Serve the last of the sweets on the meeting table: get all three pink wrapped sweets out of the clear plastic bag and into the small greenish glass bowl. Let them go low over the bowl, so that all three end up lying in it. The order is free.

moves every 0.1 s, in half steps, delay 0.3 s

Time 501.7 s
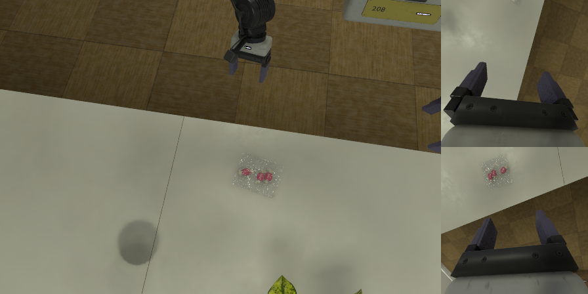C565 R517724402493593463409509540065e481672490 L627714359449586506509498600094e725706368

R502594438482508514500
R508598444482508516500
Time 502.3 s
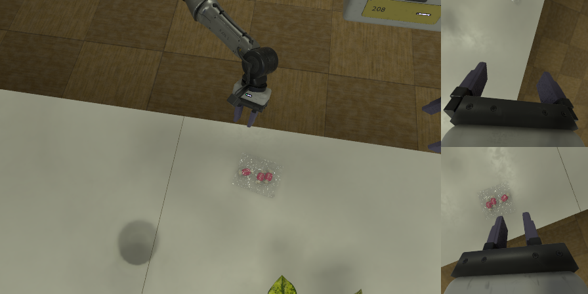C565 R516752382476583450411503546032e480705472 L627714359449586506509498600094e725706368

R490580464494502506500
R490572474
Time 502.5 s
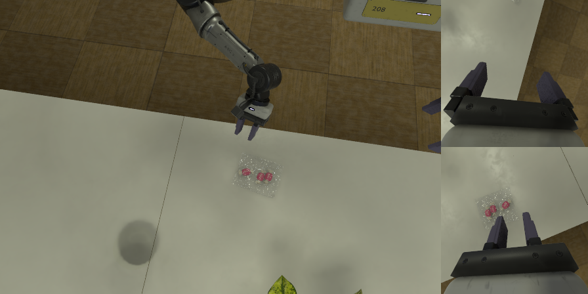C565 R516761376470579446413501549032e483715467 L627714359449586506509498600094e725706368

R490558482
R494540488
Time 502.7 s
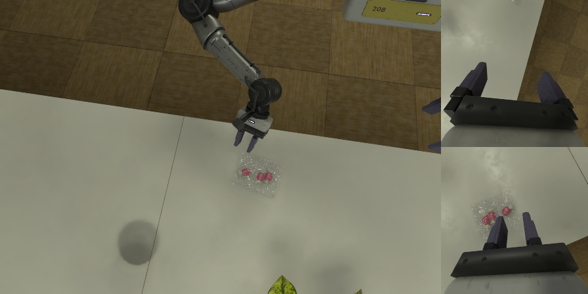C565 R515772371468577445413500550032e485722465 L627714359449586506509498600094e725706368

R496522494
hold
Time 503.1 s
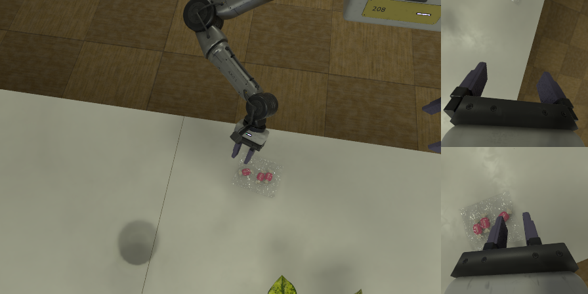C565 R514779369468577445413500550032e488727464 L627714359448586506509498600094e725706368

R498504498
R498512496
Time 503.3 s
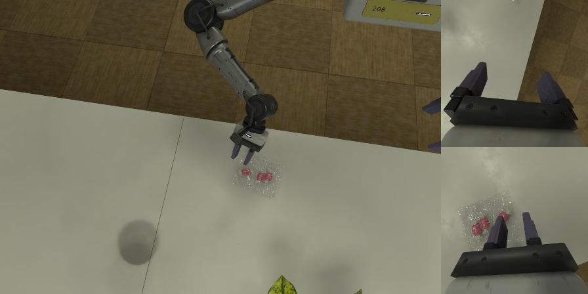C565 R514779369468577445413500550032e488727464 L627714359448585506509498600094e725706368

R498522496
R498528494498500500500
R498526496
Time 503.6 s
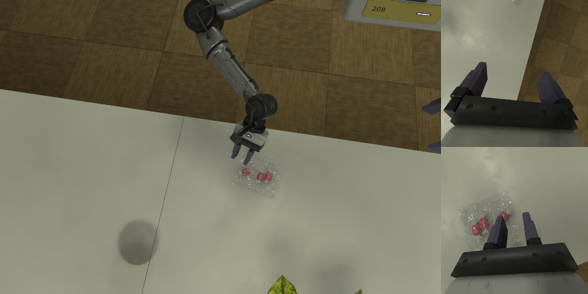C565 R513780369468577445413500550032e488727464 L627714359448585506509498600094e725706368

R498524498
R500518498
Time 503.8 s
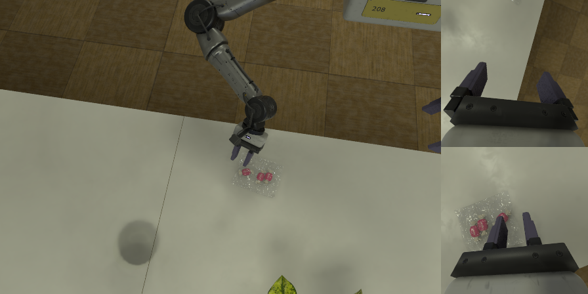C565 R513782369468577445413500550032e489729463 L627714359448585506509498600094e725706368

R500516500
R500510500
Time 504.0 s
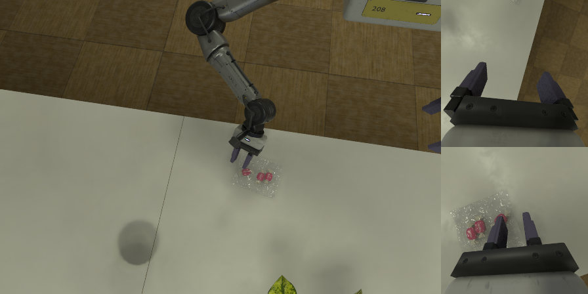C565 R513785368468576444413500550032e489730463 L627714359449586506509498600094e725706368

R500508502
hold
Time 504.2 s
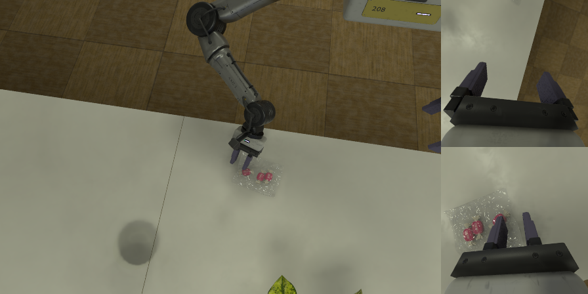C565 R513787368468576444413500550031e490731463 L627714359448585506509498600094e725706368

R500508502502500500468
hold
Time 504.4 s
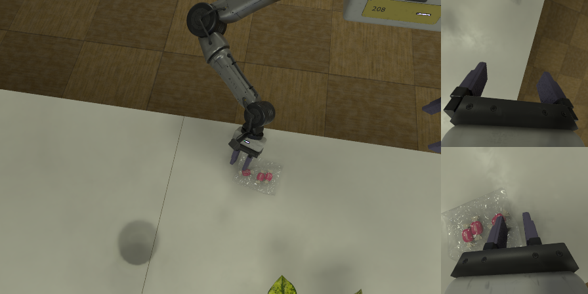C565 R513787368468576444413500550032e490731463 L627714359448585506509498600094e725706368

hold
hold
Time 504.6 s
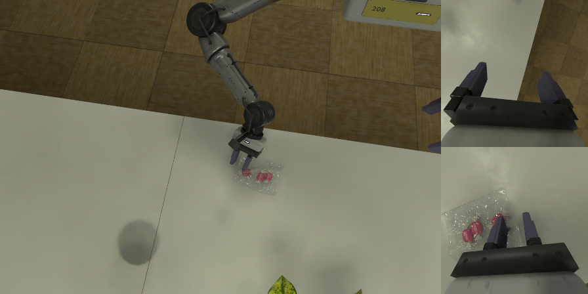C565 R513787368468576444413501550032e490731463 L627714359448585506509498600094e725706368

hold
hold
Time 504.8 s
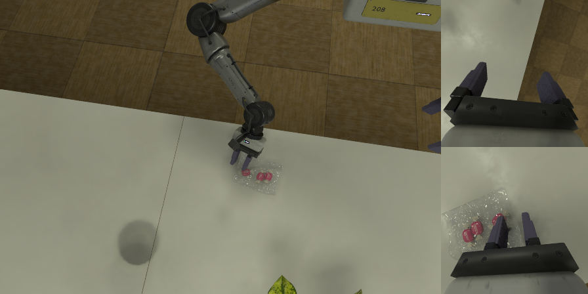C565 R513787368468576444413501550016e490731463 L627714359448585506509498600094e725706368

hold
hold
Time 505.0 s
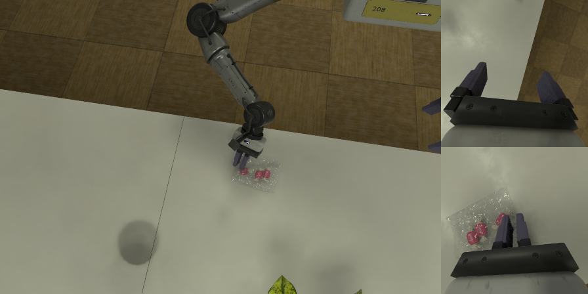C565 R513787368468576444413501550003e490731463 L627714359448585506509498600094e725706368

hold
hold
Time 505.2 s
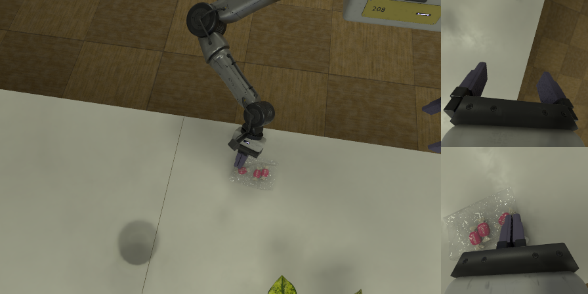C565 R513787368468576444413500550002e490731463 L627714359448585506509498600094e725706368

hold
R496504504
R486496506
R470484506
R454470504
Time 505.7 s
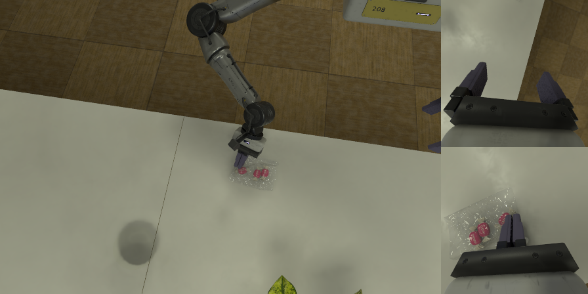C565 R513787368468576444413500550002e490730463 L627714359448585506509498600094e725706368

R438460498500498498500
R424456492498496498500
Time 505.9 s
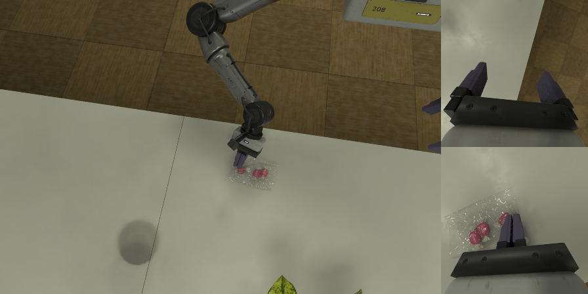C565 R510786369468576444413500550002e488728464 L627714359449586506509498600094e725706368

R414454488496496500500
R410454486494494500500
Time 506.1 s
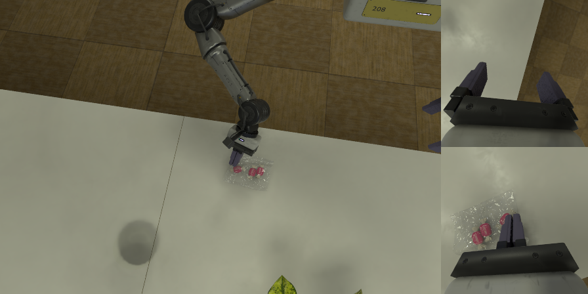C565 R504782369468577444413500549002e486723466 L627714359448585506509498600094e725706368

R410456484494494500500
R412456484494494500500
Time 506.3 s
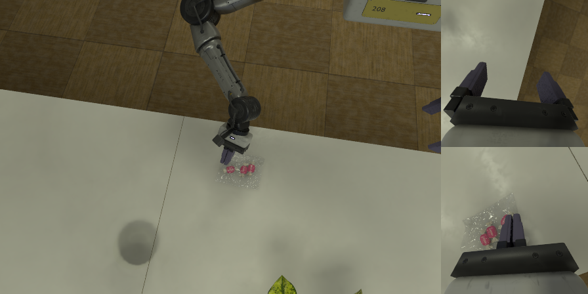C565 R495777367470576443412501548002e484718468 L627714359448585506509498600094e725706368

R420456486494496500500
R428456490494498500500
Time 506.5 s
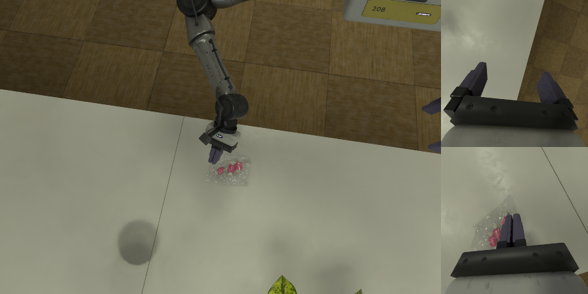C565 R488774366471575441411502546002e482713469 L627714359448585506509498600094e725706368

R434458492494500500500
R436458494494500500500
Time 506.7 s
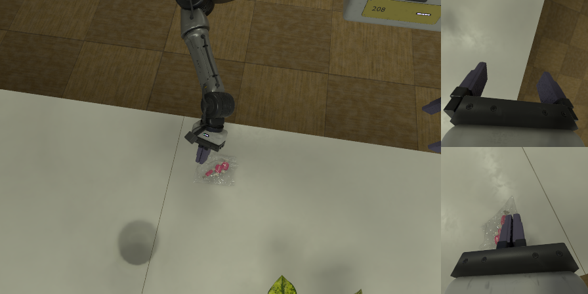C565 R479770365472574439411503545002e481709470 L627714359448585506509498600094e725706368

R440458494494500498500
R438458494494500500500
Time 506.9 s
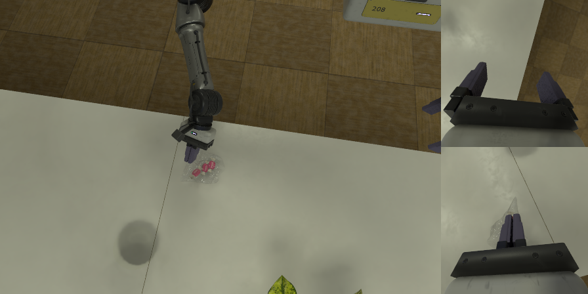C565 R472765364472573437410504544002e480706471 L627714359448585506509498600094e725706368

R438458494494500500500
R440460494494500500500
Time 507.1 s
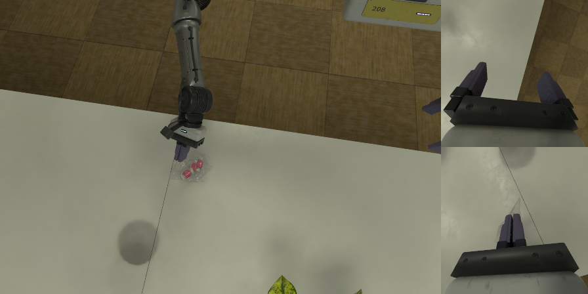C565 R464760363473571435410506544002e480704471 L627714359448585506509498600094e725706368

R438458494494500500500
R438460492492500500500
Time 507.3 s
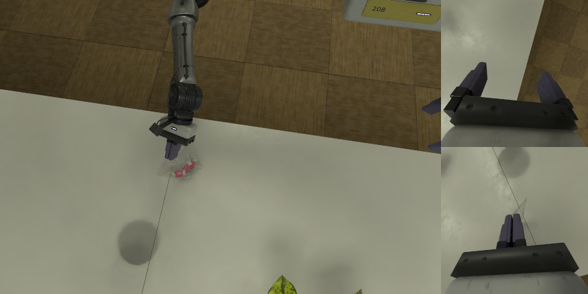C565 R459756362473570434410506544002e479702471 L627714359448585506509498600094e725706368

R442462494
R450466494494500498500
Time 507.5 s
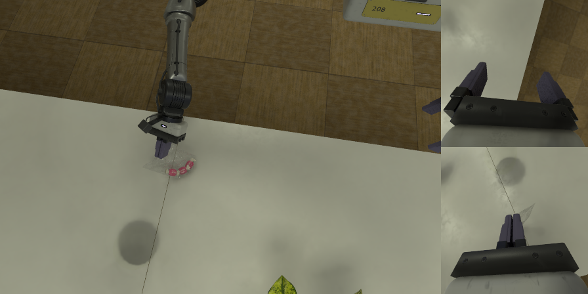C565 R453752362473569433410507544002e479701471 L627714359448585506509498600094e725706368

R462474496
R476484498496500500500
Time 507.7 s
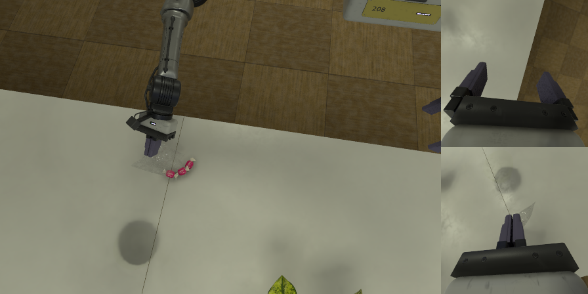C565 R446748361473567431410509544002e479701470 L627714359448585506509498600094e725706368

R488492498
R496498500500500500500
